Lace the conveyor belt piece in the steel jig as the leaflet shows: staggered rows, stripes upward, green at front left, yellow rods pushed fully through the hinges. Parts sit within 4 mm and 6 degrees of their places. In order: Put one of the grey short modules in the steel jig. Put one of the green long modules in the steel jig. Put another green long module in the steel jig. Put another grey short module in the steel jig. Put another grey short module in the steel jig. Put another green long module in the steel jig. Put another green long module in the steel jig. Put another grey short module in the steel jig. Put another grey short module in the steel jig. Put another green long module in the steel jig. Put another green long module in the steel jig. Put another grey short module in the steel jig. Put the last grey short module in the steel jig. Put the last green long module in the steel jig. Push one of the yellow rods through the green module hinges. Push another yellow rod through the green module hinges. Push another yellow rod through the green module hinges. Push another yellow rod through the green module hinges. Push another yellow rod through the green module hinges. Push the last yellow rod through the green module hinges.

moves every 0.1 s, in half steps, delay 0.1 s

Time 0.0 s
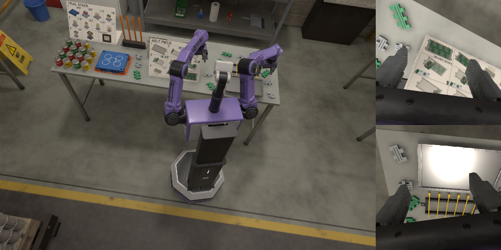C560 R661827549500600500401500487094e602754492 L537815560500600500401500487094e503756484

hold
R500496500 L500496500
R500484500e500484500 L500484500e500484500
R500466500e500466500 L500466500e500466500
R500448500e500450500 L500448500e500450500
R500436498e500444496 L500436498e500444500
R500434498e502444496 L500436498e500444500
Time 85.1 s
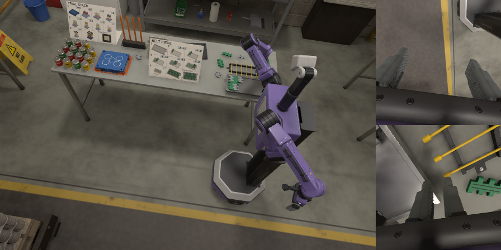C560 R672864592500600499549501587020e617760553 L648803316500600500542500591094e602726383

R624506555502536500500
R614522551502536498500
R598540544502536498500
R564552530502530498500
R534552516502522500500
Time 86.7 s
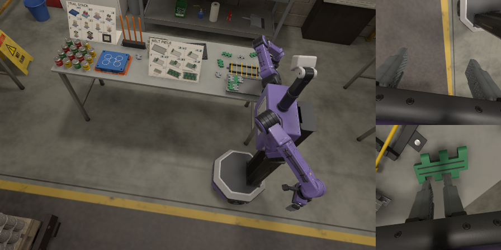C560 R699880601500600500573500568020e641775567 L648803316500600500542500591094e602726383

R502534496
R500530498
hold
R500510500
hold
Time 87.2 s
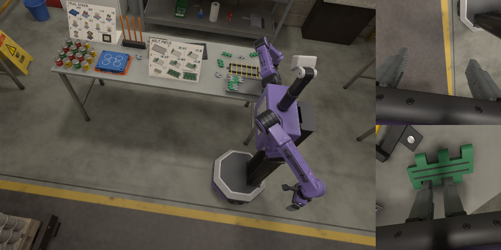C560 R700887600500600500573500568020e644778568 L648803316500600500542500591094e602726383

hold
hold
R500500500500500500480
hold
hold
hold
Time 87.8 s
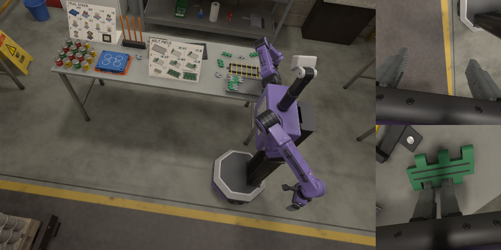C560 R700887600500600500573500568013e644778568 L648803316500600500542500591094e602726383

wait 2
R500482500
R500462500
R500434500
R500416498
R500408498e462470486
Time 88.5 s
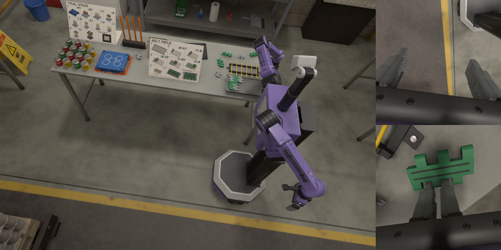C560 R700881600500600500573500568013e642776567 L648803316500600500542500591094e602726383

R500412500
R500428500498500500500
R500448500
R500470500
hold
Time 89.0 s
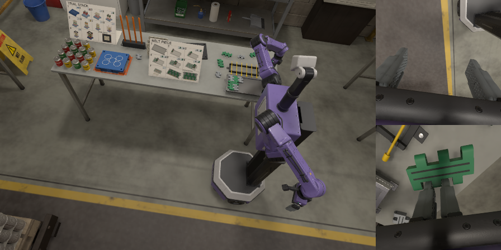C560 R700865600500600500573500568013e635770565 L648803316500600500542500591094e602726383

hold
R500498500
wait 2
B502500500
B509500499
B519500497
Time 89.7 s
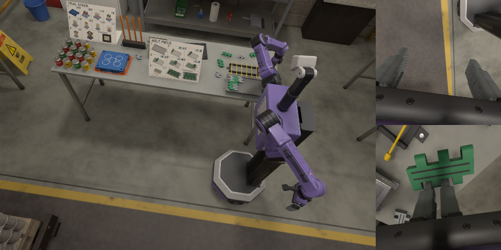C560 R700864600500600500573500568013e634769565 L648803316500600500542500591094e601726384

B529500496
B539500495
B548500493
B555500492
B561499491
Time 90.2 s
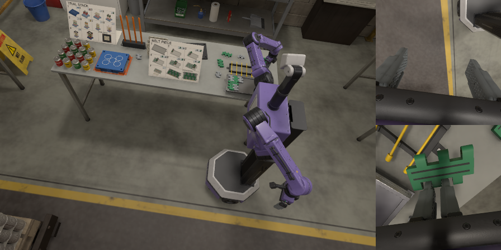C560 R686864602500600500574500567013e620769567 L630803319500600500543500590094e585726386

B565499491
B569499491
B571500493
B572499491
B570499490
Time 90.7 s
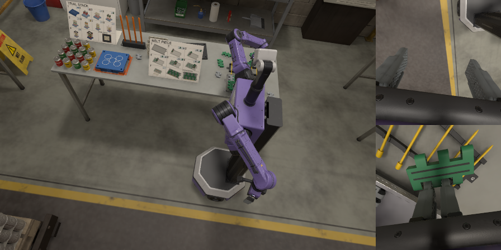C560 R654864607500600500576500564013e584769575 L589803326500600500546500589094e542726396

B567499491
B562500494
B557500494
B550500493
B541500493
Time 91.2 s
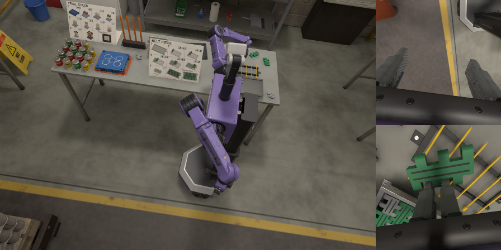C560 R628864611500600500578500562013e561769580 L555803332500600500548500587094e515726402

B532500495
B523500497
B512500499
B504500495
B500500481
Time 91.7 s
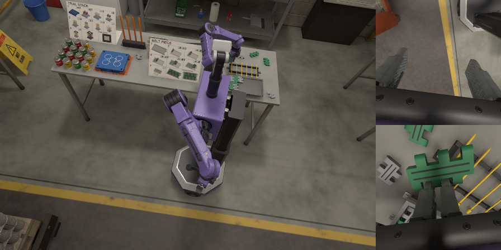C560 R616864614500600500579500561013e548769584 L538803336500600500550500587094e499726407

R506500497 B499500462
B499500449
R502502500 L496500503 B500500447
B500500456
L498500500 B500500474
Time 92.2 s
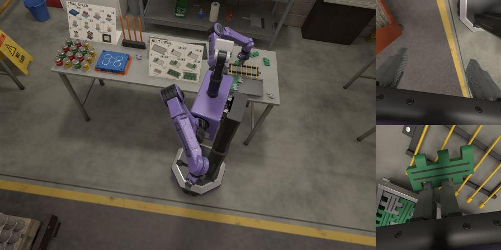C560 R637864605500600500587500550013e566769585 L524803340500600500561500579094e494726415

R498498501
L503500495
R496498501
L500500500
hold
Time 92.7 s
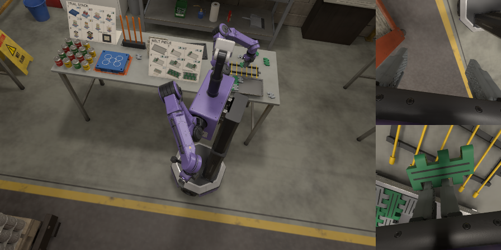C560 R644864602500600500589500546013e572769584 L519803341500600500564500577094e493726418

hold
hold
hold
R497498482500492500500
R494498464500482500500
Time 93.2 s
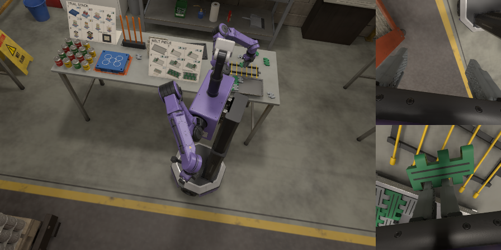C560 R644864602500600500589500546013e572769584 L519803342500600500564500577094e493726419

R492498440500470500500
R489498424500462500500
R488498414500456500500
R487498410500454500500
R487498408500452500500
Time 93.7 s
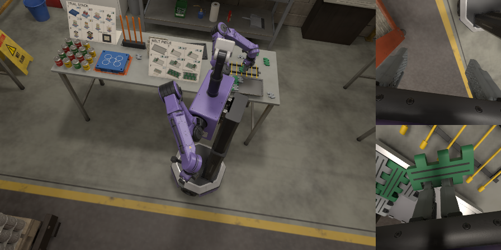C560 R642863586500600500572499569013e569766583 L519803342500600500564500577094e493726419

R486498404498452501500e489496499
R486498398498452501500e496502501
R486498398498452501500e501504502
R486502404500452500500e507506502
R488508414500452500500
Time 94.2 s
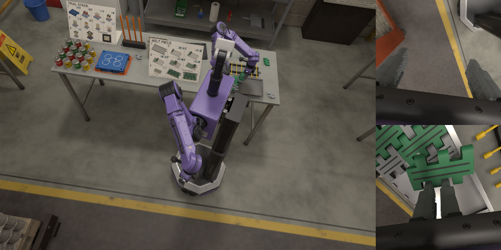C560 R639863567500600500547500588013e568765583 L519803342500600500564500577094e493726419

R490520428500454500500
R492530442498458501500
R494538464498464501500
R497538480498474501500
R498526494500484500500
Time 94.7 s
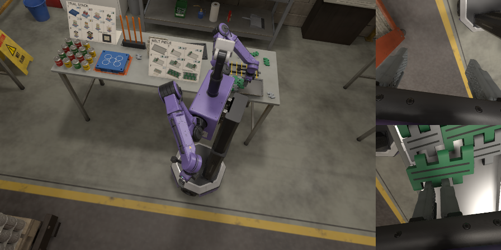C560 R637868554500600500518500598013e572768584 L519803342500600500564500577094e493726419

R499512498
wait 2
R500500500
hold
R502502499
R506504500
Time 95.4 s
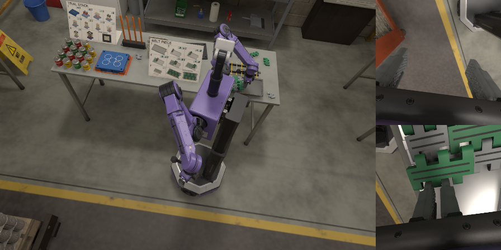C560 R637871554500600500513500599013e574770585 L519803342500600500564500577094e493726419

R510506499
R513506501
R513506501
R513506501
R510508499
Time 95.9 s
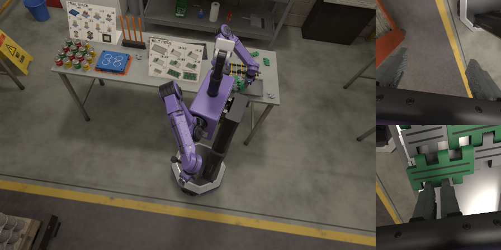C560 R640872554500600500513500599013e576771585 L519803342500600500564500577094e493726419

R508510500
R506512498
R502514499
R501512502
R499508504
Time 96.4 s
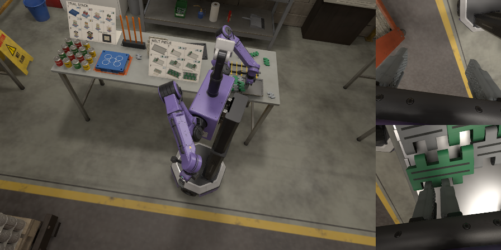C560 R641875554500600500513500599013e579773585 L519803342500600500564500577094e493726419

R497504505
R493502504
R488502503
R486504502
R486504502
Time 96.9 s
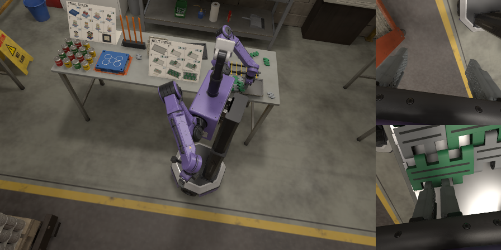C560 R640876555500600500513500599013e578772585 L519803342500600500564500577094e493726419

R488506501
R492506502
R496508501
R498506501
hold
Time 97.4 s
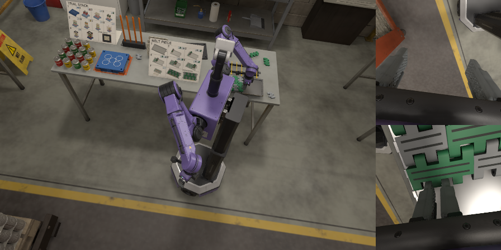C560 R638877555500600500513500599013e577772585 L519803342500600500564500577094e493726419

hold
hold
R500500500500500500510
R500500500500500500507
hold
hold
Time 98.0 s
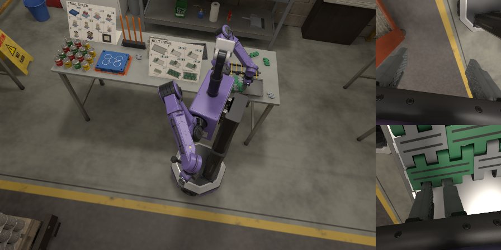C560 R638877555500600500513500599020e578772585 L519803342500600500564500577094e493726419

R500500500
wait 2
R500476500
R499452502
R489432520500498500500
R478428541500496500500
R463444575500492500500
